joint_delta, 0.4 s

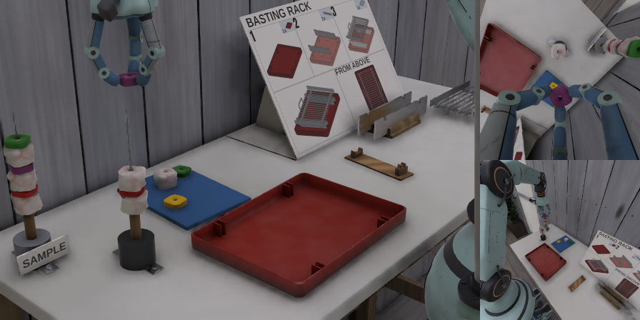R joints -32 22 77 -4 74 26, 456 279 284, 0 0 -100, 99 12 0, 30, tips 0 -23 146, 20 12 146, -20 12 146. Torso joints 287. Base. Camera -360 940 618, 61 -67 -41, -74 -67 -1

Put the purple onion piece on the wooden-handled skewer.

R470489511502503540485t500506498i495496498m506496497 B500500500
